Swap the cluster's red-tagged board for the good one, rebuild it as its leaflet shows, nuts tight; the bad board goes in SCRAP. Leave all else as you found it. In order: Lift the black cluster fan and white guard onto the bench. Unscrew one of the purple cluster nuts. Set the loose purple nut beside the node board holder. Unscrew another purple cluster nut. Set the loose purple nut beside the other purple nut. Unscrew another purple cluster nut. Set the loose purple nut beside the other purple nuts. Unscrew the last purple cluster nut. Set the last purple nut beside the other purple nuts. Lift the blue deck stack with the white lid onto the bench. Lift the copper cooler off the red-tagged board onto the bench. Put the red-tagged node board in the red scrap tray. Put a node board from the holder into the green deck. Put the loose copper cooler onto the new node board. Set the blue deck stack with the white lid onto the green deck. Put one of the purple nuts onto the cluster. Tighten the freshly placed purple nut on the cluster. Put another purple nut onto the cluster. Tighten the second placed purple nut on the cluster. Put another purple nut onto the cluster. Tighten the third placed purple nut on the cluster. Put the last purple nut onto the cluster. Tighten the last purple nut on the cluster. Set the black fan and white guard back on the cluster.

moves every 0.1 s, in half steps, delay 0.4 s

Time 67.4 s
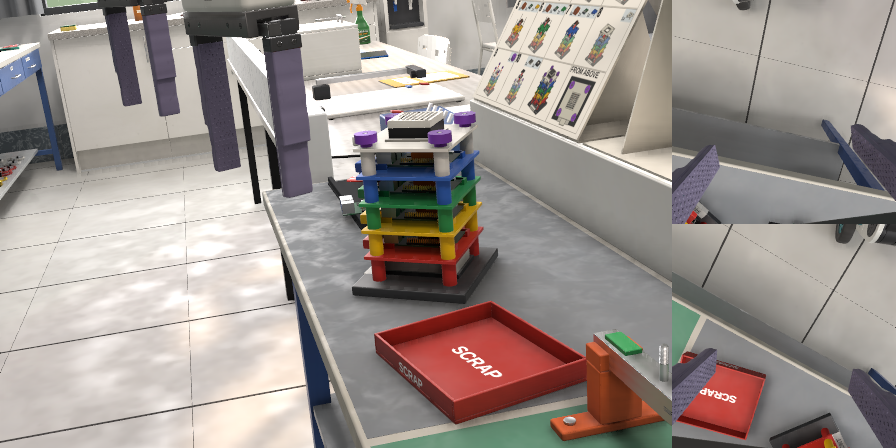C518 R479544431500600500448500585128e432468373 L438539515500600500447500585128e383482565

hold
B502500496
B508500486
B516500473
R502502499 B523499460
L503502498 B529498448
R500500497 B534498439
B539498432
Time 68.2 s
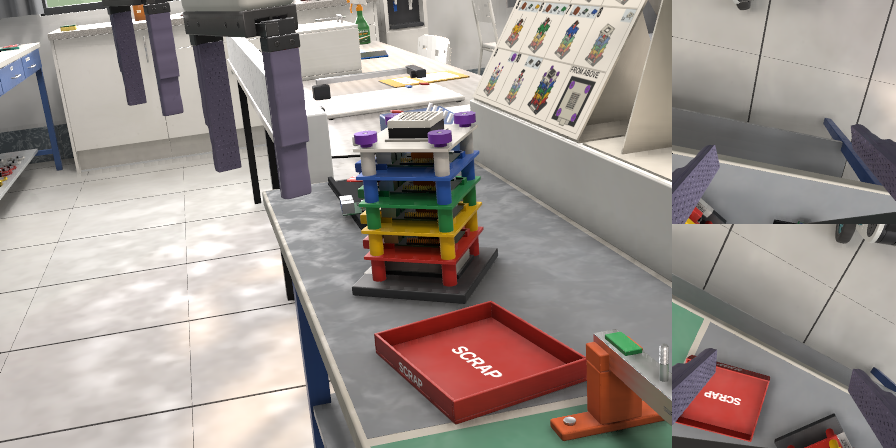C518 R480544428500600500450500587128e432468372 L441539513500600500450500587128e386482565

B541498428
R500502500 B542497426
B541497427
B539497430
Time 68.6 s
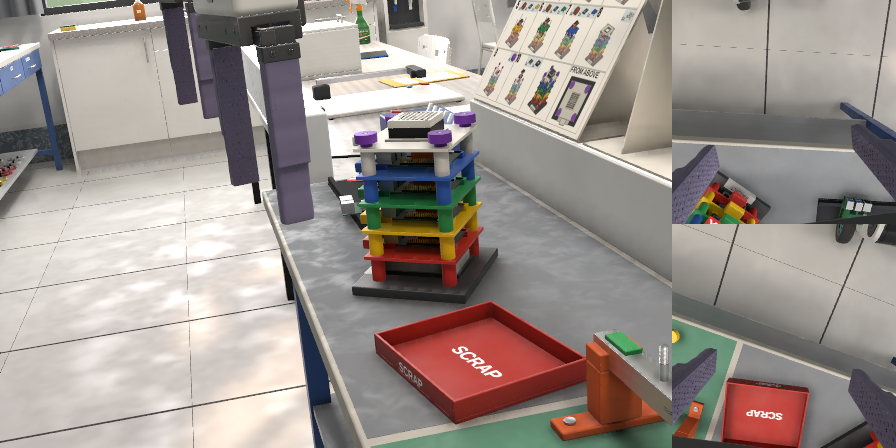C518 R483544411500600500465500594128e427469364 L459539501500600500465500594128e411482562

B536498436
B531498445
B525499456
R500498500 B518499467
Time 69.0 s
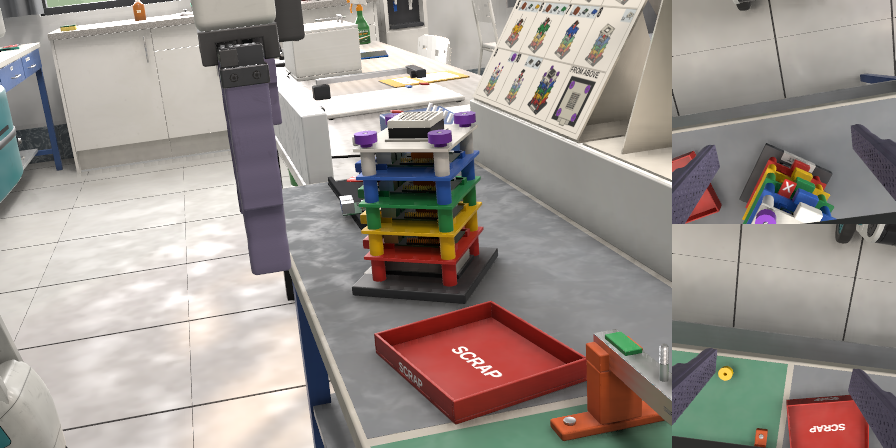C518 R483545388500600500487500599128e418469355 L479539481500600500486500599128e446482551

L498498501 B511500480
R501498502 L500498503
hold
hold
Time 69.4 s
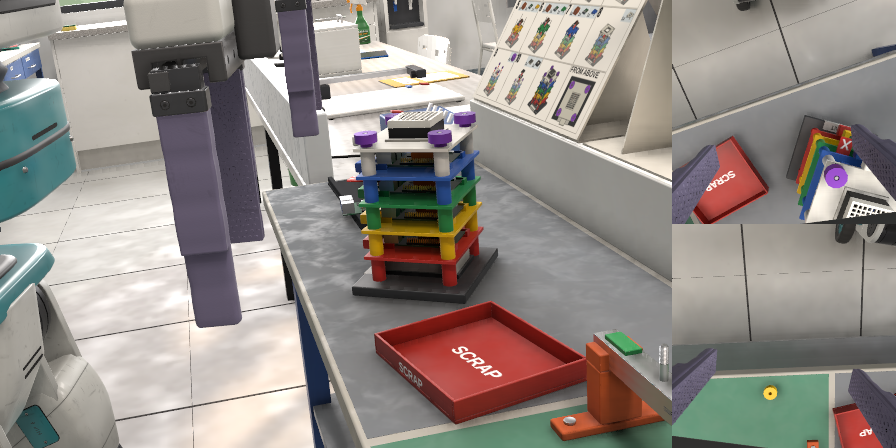C518 R480545371500600500503500600128e409469349 L491539464500600500502500600128e471482537

R500500500
hold
hold
hold
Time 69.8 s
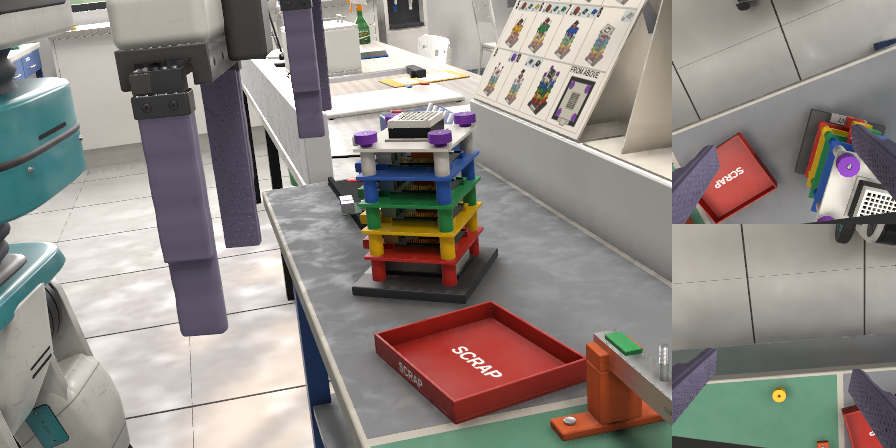C518 R479544370500600500505500600128e408468348 L492539462500600500504500600128e476482534

L516494515500508500500
L537488532500516500500
L562490553500524500500
L577498567500532500500
L584502572500534500500
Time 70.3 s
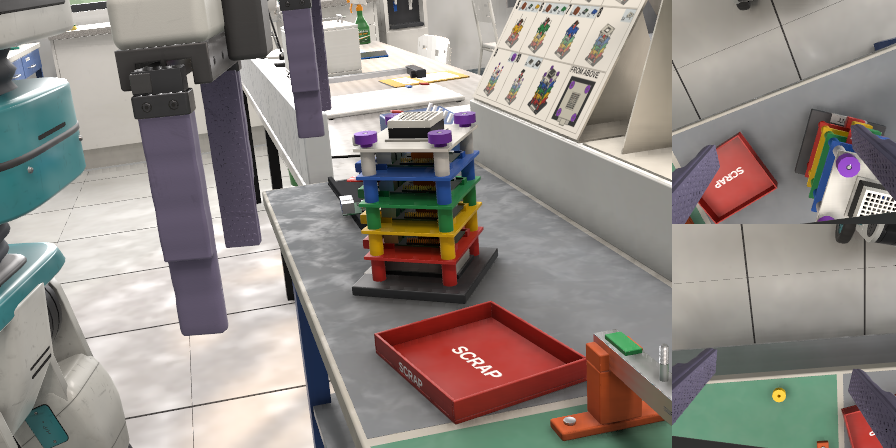C518 R479544370500600500505500600128e408468348 L492539462500600500504500600128e476482535

L580500570500534500500
L562500556502526499500
L542500536500518497500
L520500517
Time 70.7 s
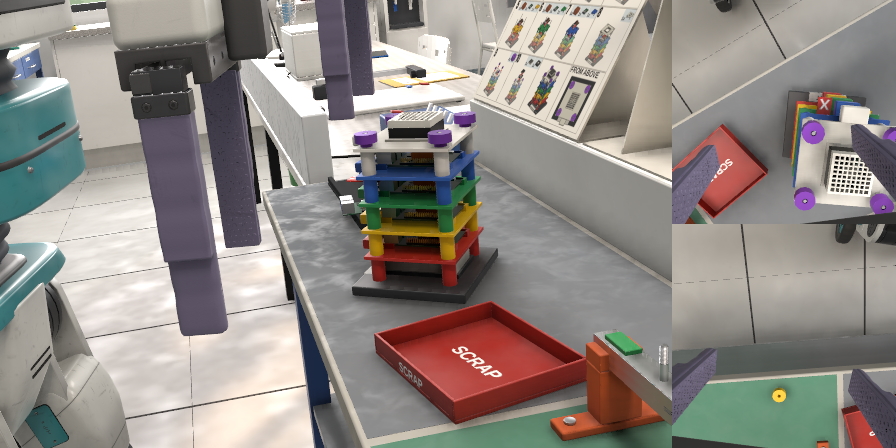C518 R479544370500600500505500600128e408468348 L505537473500600500522500598128e476483541

hold
L500500500
hold
L500502500500500500460
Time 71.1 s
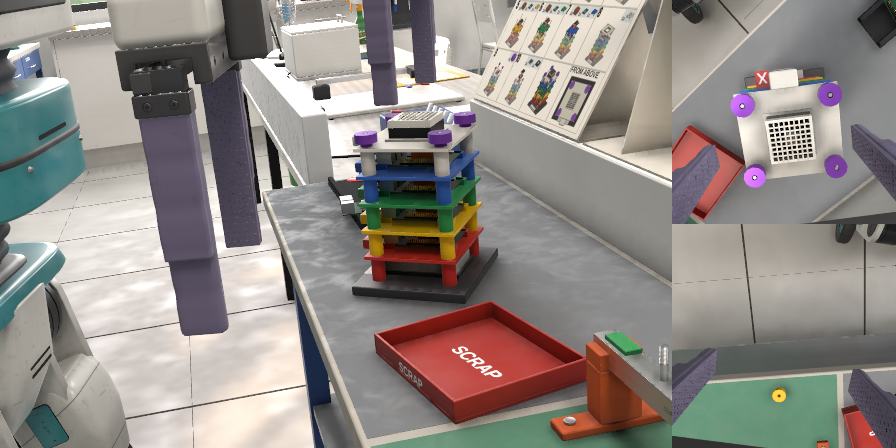C518 R480544370500600500505500600128e408468348 L518537485500600500541500591128e476483545

L502514499500500500460
L502528499501498502460
L502538499501498502460e500510500
L502542499500500500466
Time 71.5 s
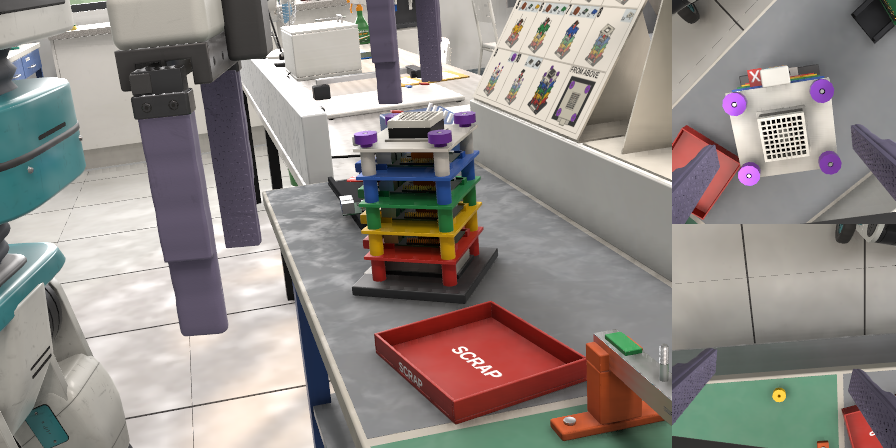C518 R479544370500600500505500600128e408468348 L519537485500600500542500591128e476483545

L500536500
L500526500
L500512500
hold
